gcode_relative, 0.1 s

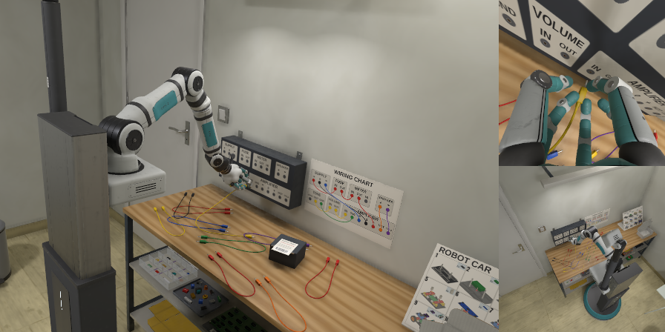R 757 126 930, 73 -4 -68, -26 -94 -23, 40, tips 0 -36 146, 25 -8 147, 21 30 146, 1 11 144, -7 -11 146. Base. Camera -531 -1158 1688, 67 66 -34, 72 -69 9

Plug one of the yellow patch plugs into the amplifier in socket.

G91 G1 X1.9 Y0.0 Z0.2 A0.1 B0.4 C0.0 S24.6
